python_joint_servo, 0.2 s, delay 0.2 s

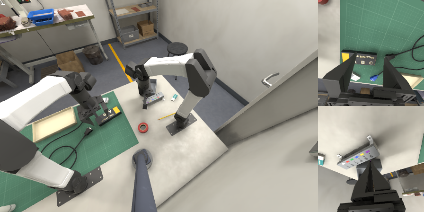R joints 28 -7 120 53 103 45, 299 -183 78, 30 -9 -95, 32 95 1, 3. L joints 38 13 92 77 90 42, 268 101 110, -5 3 -100, -7 100 4, 75. Camera -100 -36 632, 46 -28 -84, -52 -86 0
right.servo_j([0.485, -0.114, 2.092, 0.931, 1.798, 0.788])
right.gripper.move(0.003)
left.servo_j([0.657, 0.235, 1.613, 1.351, 1.566, 0.728])
left.gripper.move(0.075)

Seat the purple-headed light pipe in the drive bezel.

right.servo_j([0.483, -0.103, 2.091, 0.929, 1.800, 0.787])
right.gripper.move(0.000)
